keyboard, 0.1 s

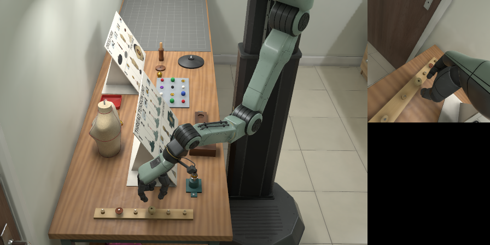R -90 1089 999, -1 100 -2, -97 -1 -24, 19, tips 19 30 149, 20 83 150, 8 52 89, -13 48 79. Base. Camera 1163, 1 61 80, 100 -2 0

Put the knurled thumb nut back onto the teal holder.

> a1 f1 s1 q1 x1
